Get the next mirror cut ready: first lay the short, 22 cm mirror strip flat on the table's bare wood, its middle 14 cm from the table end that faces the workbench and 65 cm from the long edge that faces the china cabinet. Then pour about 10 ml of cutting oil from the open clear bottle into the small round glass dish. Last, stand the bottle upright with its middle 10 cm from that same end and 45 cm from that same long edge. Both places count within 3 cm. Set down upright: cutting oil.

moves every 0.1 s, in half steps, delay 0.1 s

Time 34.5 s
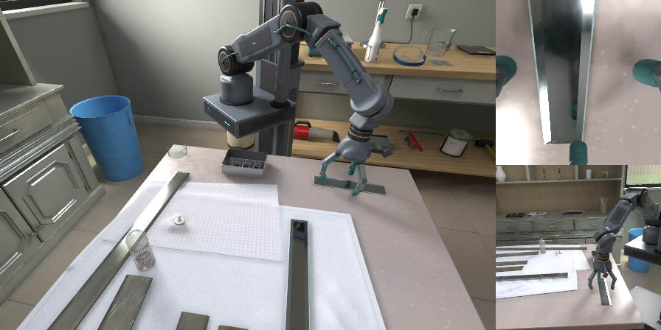C536 R576629408492600497435492425100t500439647i549528646m451528647e541530467

hold
hold
hold
hold
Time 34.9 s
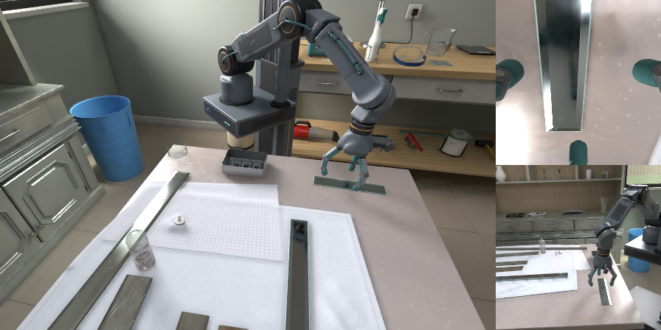C536 R576624408491600497435492425097t500443647i549528646m451528647e540527468

hold
Rt500498501i502501501m498501501
Rt500491502i508505502m492505502
Rt500482501i515509501m484509501
Rt500480499i518511499m482511499
Ri514508498m486508498
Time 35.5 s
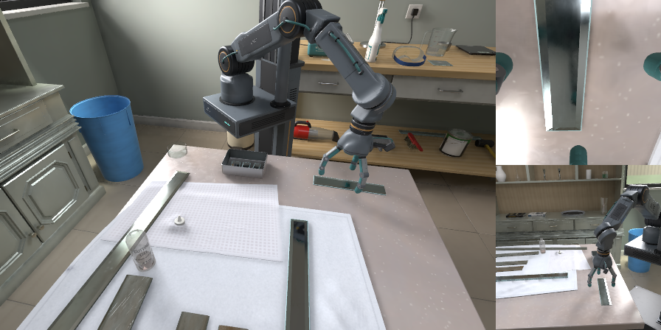C536 R576624408491600497435492425130t500426648i563537648m437537648e540527468

Rt500491498
Rt500495499
Rt500498500
Rt500502500i497498500
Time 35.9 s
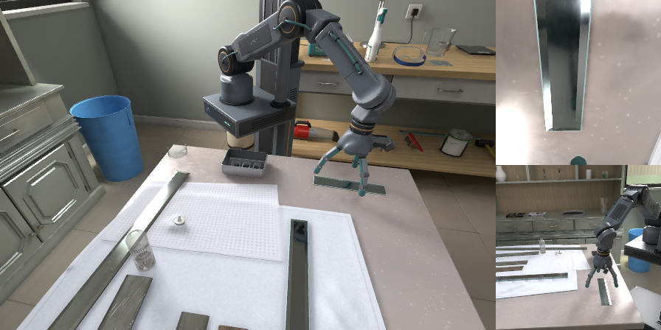C536 R576624408491600497435492425142t500417646i571541646m430541647e540527468

Rt500507502i493496502
Rt500528507i481489505
Rt500528506i481489504
Rt500528504i481489503
Rt500525501i481489501
